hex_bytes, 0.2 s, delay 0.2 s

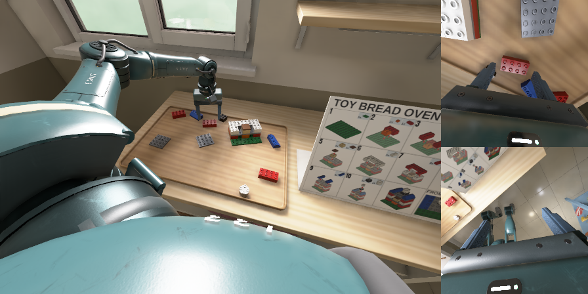R 438 166 33, 0 100 0, 77 0 -64, 110. L -50 439 582, 0 100 0, -100 0 -5, 76. Base. Head 40 48. Camera 496, 0 74 67, 100 0 0

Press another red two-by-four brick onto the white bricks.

8008008008008008000007FE7FB8A98008008004E0800800800800800
